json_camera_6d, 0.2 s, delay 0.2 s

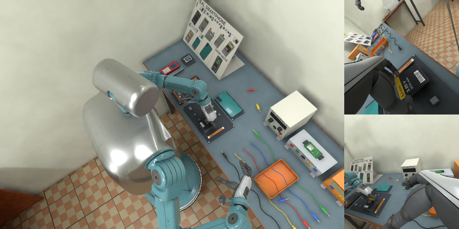R 240 234 966, -33 -34 88, 84 -54 10, 96, tips 15 -12 123, 21 106 124, 4 106 125. L 207 39 1293, 18 43 88, -52 -72 46, 35, tips 16 -13 113, 15 -80 113, 7 -45 63. Base. Camera 1224, -17 -43 -88
{"right": {"position": [0.240, 0.234, 0.966], "rotation": [-0.439, -0.770, -0.463, 0.836, -0.539, 0.102], "gripper": 0.096, "thumb": [0.015, -0.012, 0.123], "index": [0.021, 0.106, 0.124], "middle": [0.004, 0.106, 0.125]}, "left": {"position": [0.207, 0.039, 1.293], "rotation": [-0.835, 0.541, -0.097, -0.520, -0.722, 0.456], "gripper": 0.035, "thumb": [0.016, -0.013, 0.113], "index": [0.015, -0.080, 0.113], "middle": [0.007, -0.045, 0.063]}, "base": [0.000, 0.000, 0.000]}

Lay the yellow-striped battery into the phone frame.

{"right": {"position": [0.240, 0.234, 0.967], "rotation": [-0.439, -0.770, -0.463, 0.836, -0.539, 0.102], "gripper": 0.096, "thumb": [0.015, -0.012, 0.123], "index": [0.021, 0.106, 0.124], "middle": [0.004, 0.106, 0.125]}, "left": {"position": [0.173, -0.028, 1.312], "rotation": [-0.836, 0.540, -0.098, -0.520, -0.722, 0.456], "gripper": 0.019, "thumb": [0.016, -0.026, 0.111], "index": [0.017, -0.068, 0.110], "middle": [0.007, -0.045, 0.063]}, "base": [0.000, 0.000, 0.000]}
